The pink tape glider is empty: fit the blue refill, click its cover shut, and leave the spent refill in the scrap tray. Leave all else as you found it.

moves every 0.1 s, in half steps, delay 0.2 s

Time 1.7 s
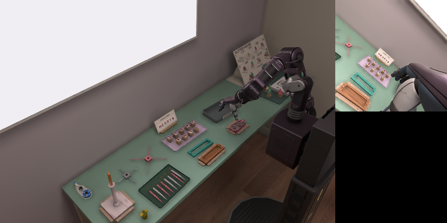C538 R562715521500600500433500574080t513490603i518589604m503590605r489590602l476588586e631655544

hold
B500500496
B500500485
B500500471
B500500457
B500500446
B500500438
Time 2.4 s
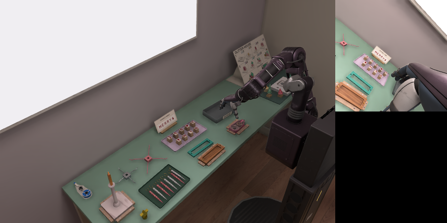C538 R564715525500600500437500578080t513490603i518589604m503590605r489590602l476588586e633655544

B500500430
B500500428
B500500429
B500500434
R498500499 B500500440
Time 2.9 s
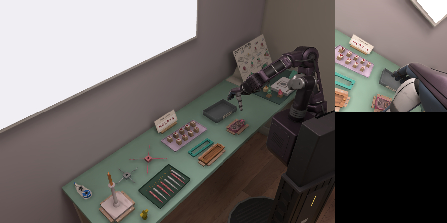C538 R576715543500600500459500591080t513490603i518589604m503590605r489590602l476588586e647655544

B500500448
B500500459
B500500474
B500500488
hold
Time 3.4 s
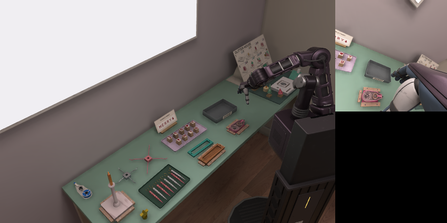C538 R588715555500600500478500597080t513490603i518589604m503590605r489590602l476588586e658655541

hold
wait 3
Rr500496501
Ri501500500m501500500r500476499l501487505
Ri502500500r501449481l504461502
Rm502500500r502450459l506447481
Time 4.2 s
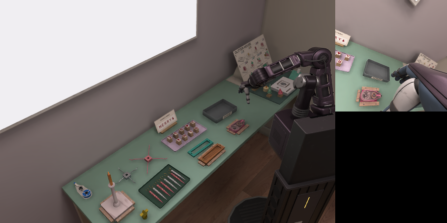C538 R588715555500600500479500598080t513490603i518589604m503590605r489588603l476588586e659655541

Rr503470456l505459462
Rl503483463
Rl501498481
Rr500500496
R499510504500498500500t500504501i500492501m500495500l500500498
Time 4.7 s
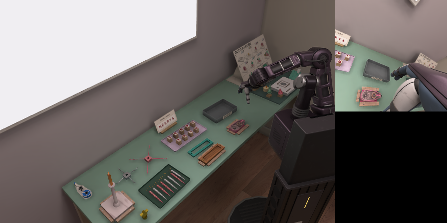C538 R588715555500600500479500598080t513490603i520589604m505590605r491534558l482532554e659655541

R500538514500490500500r500500499
R501566527500482500500t500504501m500495500
R502586537500476500500t500506500i500498500m500495500e498530564
R503596543500474500500t500505501i500498500m500498500e496540574
R503598543500474500500t500518502i500491501m500492500r500500498l501500498
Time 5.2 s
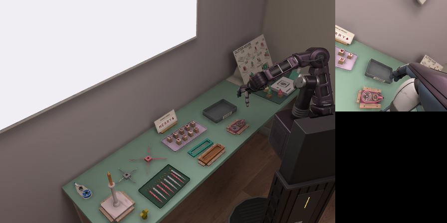C538 R588724559500600500471500596076t513494604i520581605m505584605r492534555l482533551e659656544

R502598540500474500500t500505501i500497500m500497500r501500500l501500499
R502596537500474500500t500516500i500493501m500491500r500500498l501500498
R502598540500474500500t500492498i500505499m500502500r500500501l500500501
R504598541500474500500
R502596540502474501500t500489499l500500501e505588583
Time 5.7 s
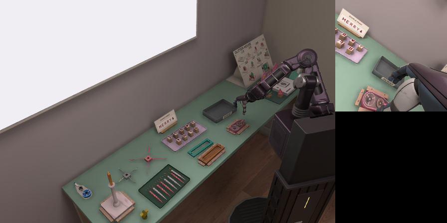C538 R589750570500600500449501586053t513509606i520574606m505576605r492534554l483533549e657667562

R502594537502476501500e520616595
R503586536502478501500e530622585
R503572528500482500500e528602559
R501550517500488500500e519574537
R498524506
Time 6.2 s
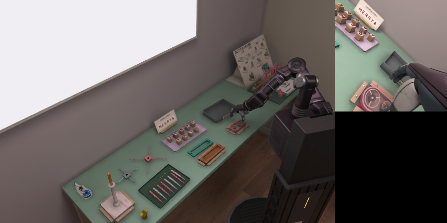C538 R590774579500600500432500573069t513498605i520580605m505580605r492534555l482533550e659691582

hold
hold
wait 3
R498498499
hold
hold
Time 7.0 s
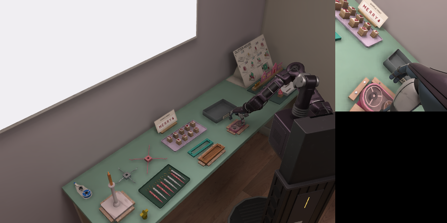C538 R590778581500600500429500571069t513498605i520580605m505580605r492534555l482533550e662700586

hold
R499514497
R499530497502500501500e499538512
R499538497e503556517
R498538499e503550514
R498534499e497536508
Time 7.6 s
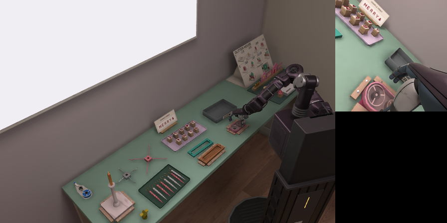C538 R590782581500600500429500571069t513498605i520580605m505580605r492534555l482533550e661704587

R499526497
R499514497
hold
hold
R499500497
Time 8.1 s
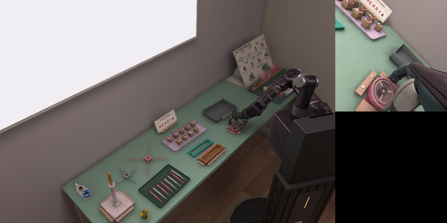C538 R590789581500600500429500571069t513498605i520580605m505580605r492534555l482533550e661712589

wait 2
Rt500504500i500494500m500495500
hold
Rt500504500i500494500m500495500
Rt500504500i500494500m500495500
Rt500504500i500494500m500495500
Rt500504500i500494500m500495500
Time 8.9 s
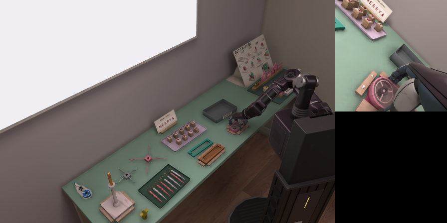C538 R590789581500600500429500571059t513502605i520574605m505575605r492534555l482533550e661712589

Rt500504500i500499500m500495500
Rt500499500m500495500
Rt500507500i500495500m500497499
Rt501525497i499486499m500489497r500500498l500500498
Rt503542489i499478497m499481495
Rt504545485i498476495m499478493r500500497l501500498
Rt504546484i498474494m499477493l501500498
R500494500r500500498
